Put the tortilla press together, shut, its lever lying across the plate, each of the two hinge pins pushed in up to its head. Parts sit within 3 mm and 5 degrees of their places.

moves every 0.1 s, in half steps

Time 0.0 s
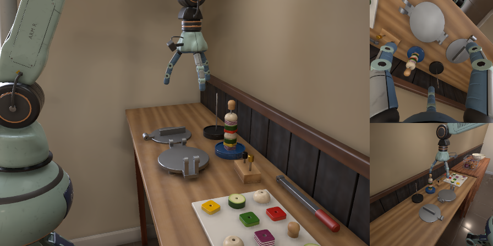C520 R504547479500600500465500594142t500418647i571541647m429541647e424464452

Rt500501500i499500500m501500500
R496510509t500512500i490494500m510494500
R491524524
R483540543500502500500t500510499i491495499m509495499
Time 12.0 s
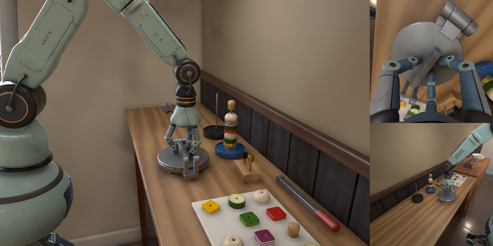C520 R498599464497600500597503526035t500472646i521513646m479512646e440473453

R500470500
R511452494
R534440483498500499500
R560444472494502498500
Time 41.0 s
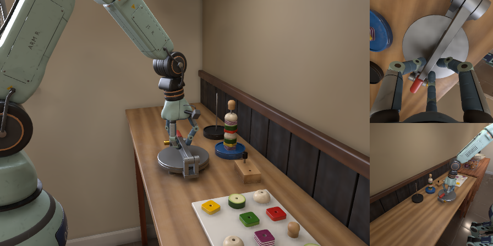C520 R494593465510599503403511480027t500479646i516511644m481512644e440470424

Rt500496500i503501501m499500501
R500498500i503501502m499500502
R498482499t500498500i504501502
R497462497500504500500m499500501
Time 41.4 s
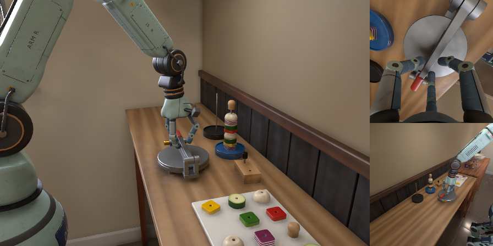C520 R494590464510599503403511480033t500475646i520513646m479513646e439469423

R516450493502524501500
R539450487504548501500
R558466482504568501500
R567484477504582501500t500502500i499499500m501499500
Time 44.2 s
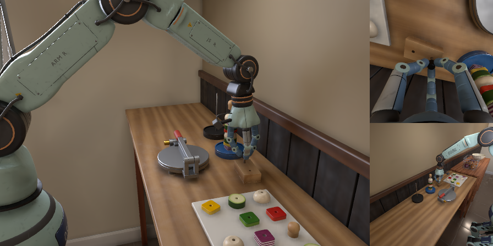C520 R542595449510599497501503600011t500486647i513507647m489506647e466489423

R500492500t500522486i473484479m527484478
R500480500m526485480
R500468500
R500462500t500520488i474485481
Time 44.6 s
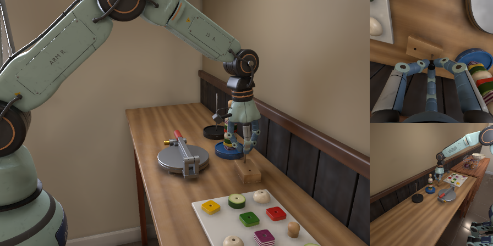C520 R542590449510599497501503600009t500487646i512507646m490506646e465488423

R500466500
R498476499
hold
R500496500
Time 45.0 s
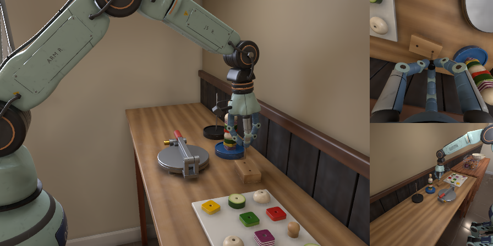C520 R542586449510599497501503600009t500487646i512507646m490506646e463486422

hold
hold
R500488500
R500478500
R500476500
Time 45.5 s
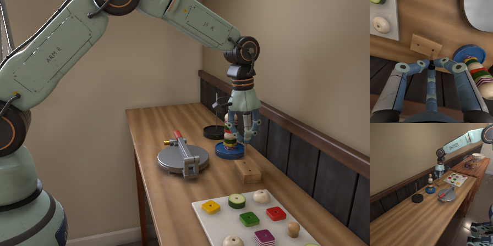C520 R542583449510599497501503600009t500487646i512507646m490506646e462485422

R500482500
R500488500
hold
R500500500
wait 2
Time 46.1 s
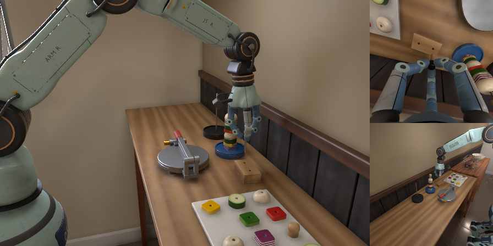C520 R542581449510599497501503600009t500487646i512507646m490506646e462484422

hold
B497498500
B488493500
B476485500
R496496494501500498500 B464478500
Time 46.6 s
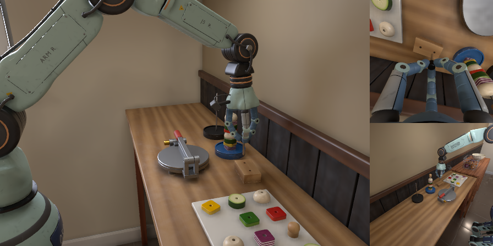C520 R540581447509599496501504600009t500487646i512507646m490506646e458484417

B455473500
B450471500
R498498499 B450471500
B454472500
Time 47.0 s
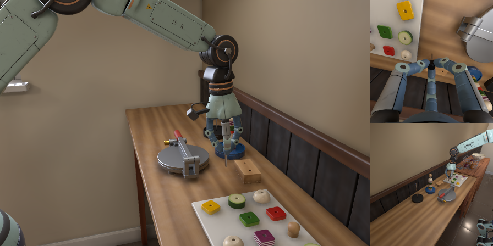C520 R523580425510599497501503600009t500487646i512507646m490506646e443484398

B460476500
B470482500
B482489500
hold
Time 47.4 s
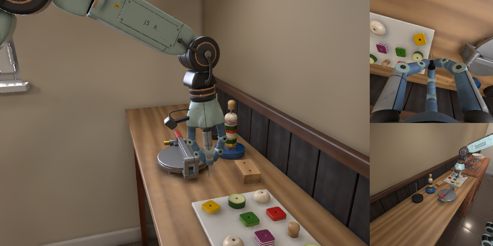C520 R513580412511599497501503600009t500487646i512507646m490506646e432484385

hold
hold
hold
hold
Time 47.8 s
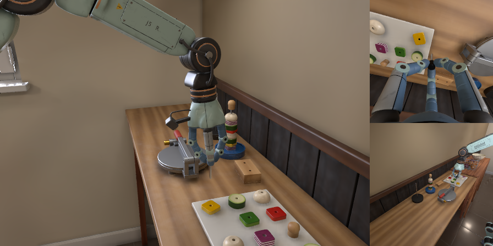C520 R513581413510599497501503600009t500487646i512507646m490506646e433484386

hold
hold
R495500502506510496500
R490500503512520492500
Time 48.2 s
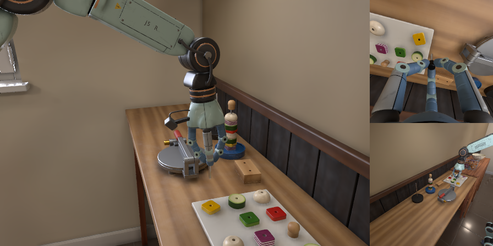C520 R513581413511599498504501600009t500487646i512507646m490506646e432483385

R485498505518530488500
R480498507521538485500
R477498508525542484500
R477498510528544483500
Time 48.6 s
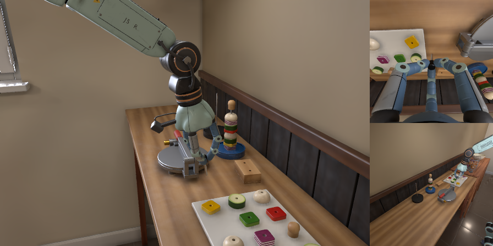C520 R509580415523597509530484594009t500487646i512507646m490506646e424476382

R477498508530546484500
R477498508529546486500
R477498508531544486500
R477500510533544487500i473485480
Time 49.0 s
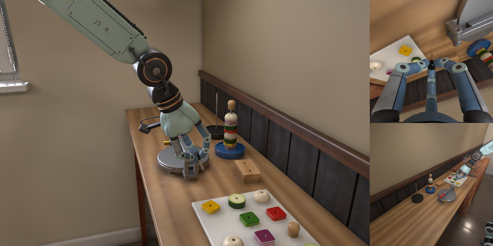C520 R505580417539590519556460573009t500487646i512507646m490506646e416470380

R477500510532544489500
R476500512532544489500
R474502511535542488500
R474502511537542488500
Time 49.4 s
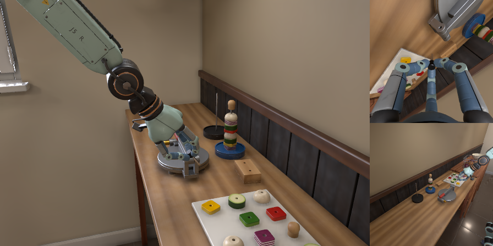C520 R500580420555580525570440538009t500487646i512507646m490506646e411467379

R474504511538540491500
R475506514538540489500
R475508514538538489500
R473510513538538489500
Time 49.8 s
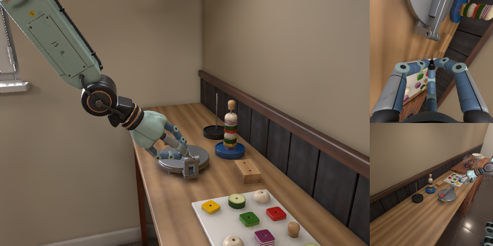C520 R495581422569567528570429497009t500487646i512507646m490506646e409467381

R473512513538538489500
R473514513541536488500
R473514515542532486500
R470518516544532485500
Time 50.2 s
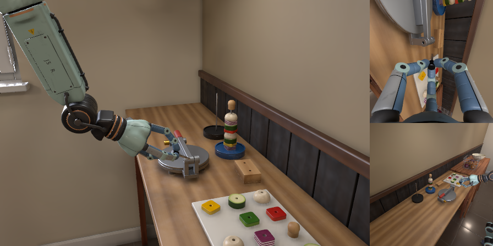C520 R489583425582552525558431457009t500487646i512507646m490506646e412470388

R468520516545530483500
R468522516546526481500
R468524517547524477500
R469524518545520477500
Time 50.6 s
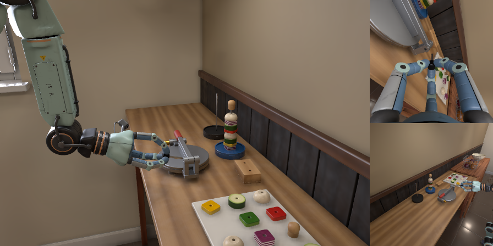C520 R482587429592532522536446424009t500487646i512507646m490506646e419481403

R474526518542516475500
R481528516538510474500
R499532513527506480500
R517532511515502489500
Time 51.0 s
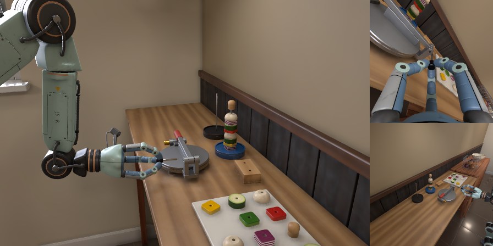C520 R479592432598510520522464409009t500487646i512507646m490506646e425499419

R515520506
R506508500
hold
hold
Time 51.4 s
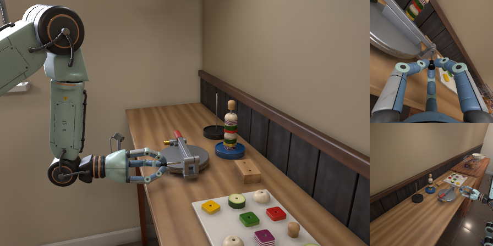C520 R481595433598508520521466408009t500487646i512507646m490506646e428504420

hold
hold
R501498503
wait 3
R503500499501500498500
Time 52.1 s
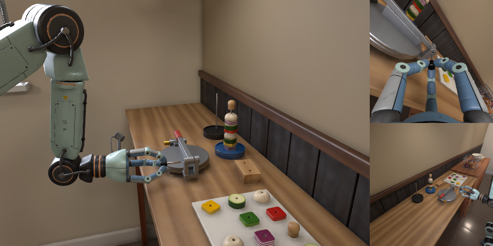C520 R481595433598508520521466408009t500487646i512507646m490506646e428503420

R506498500501498496500
R508498501500496496500t501519489m525485481
R508500501
R507500503
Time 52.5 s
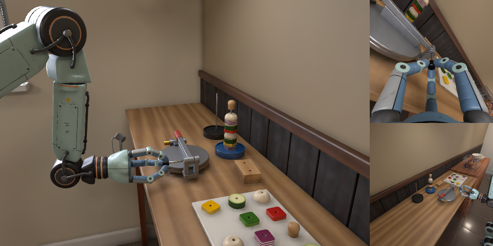C520 R482595433598506521522466409009t500487646i512507646m490506646e429505419

R507500503
R510500502
R510500502
R510500502
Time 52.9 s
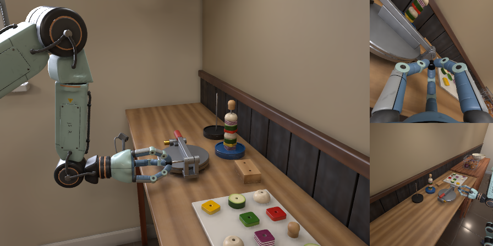C520 R485595434598505521522466409009t500487646i512507646m490506646e430505418

R510500502
R509500504
R509500504
R507500503
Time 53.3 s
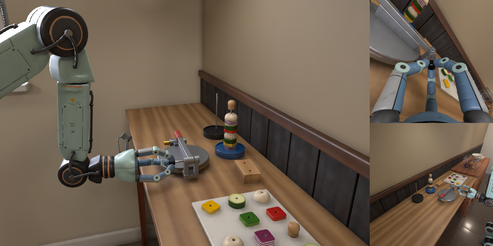C520 R487595434598506521522466409009t500487646i512507646m490506646e431505418

hold
hold
hold
R506500500t501519489i473484479
R512500502t501519489
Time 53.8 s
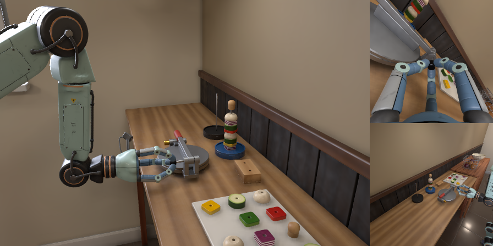C520 R488595435598506521522466409009t500487646i512507646m490506646e431505417

R514500503t501519489
R514500503t501519489
R514500503t501519489
R514498503t501519489
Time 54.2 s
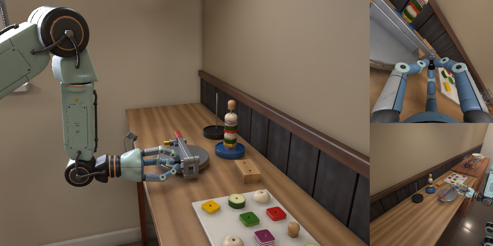C520 R490595435598506521522466409009t500487646i512507646m490506646e432505416

R512498502t501519489
R510500502t501519489
Rt501519489
Rt501519489
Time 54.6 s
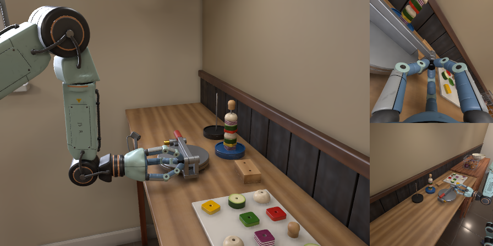C520 R493595436598506521522466409009t500487646i512507646m490506646e432505416

Rt501519489
Rt501519489
Rt501519489
R502500501t501519489
R504500501t501515492i479488486m519488487
Rt500505498i492496496m507496496
Rt500499500i501500500m499500500
Rt500497500i503501500m498501500
Rt500495500i504502500m496502500
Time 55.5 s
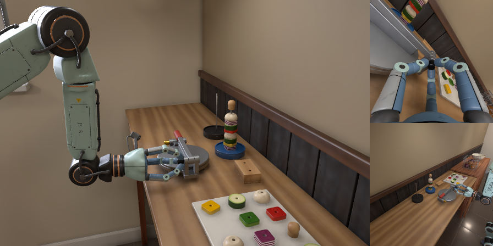C520 R493595436598506521522466409014t500485646i514508646m488507647e432505416

hold
Rt500499500i501501500
hold
R496500499t500495500i504503500m494504500
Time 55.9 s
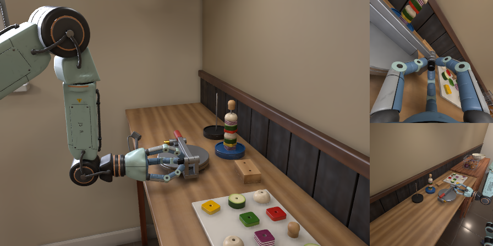C520 R493595436598505521522466409020t500482646i516509646m485508646e433505416

R482496495t500491500i508505500m491506500
R466490493t500491500
R458470492m495503500
R461448491
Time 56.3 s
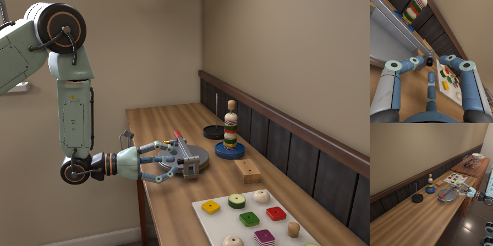C520 R487592435597506522522466409038t500473646i524513646m477514646e429501416

R471424493
R482410497
R486414497
R488428498
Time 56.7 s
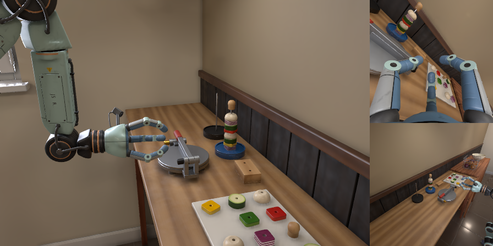C520 R482576434597506522522466409040t500472646i524514646m476514646e419484408

R493446497
R494462498
R496480499
hold
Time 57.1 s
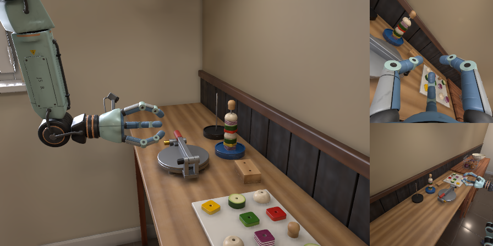C520 R480565433598506521522465409040t500472646i524514646m476514646e413477402

hold
hold
hold
hold
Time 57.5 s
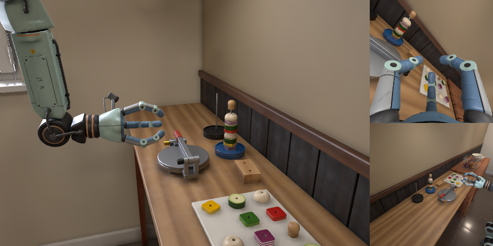C520 R480565433598505521522465409040t500472646i524514646m476514646e413477402

hold
hold
hold
hold
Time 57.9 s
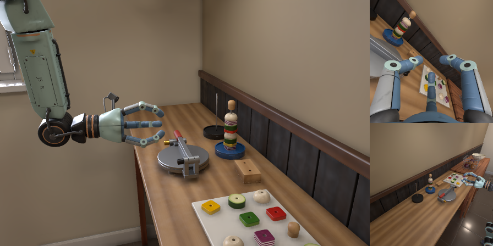C520 R480565433598505521522465409040t500472646i524514646m476514646e413477402

done
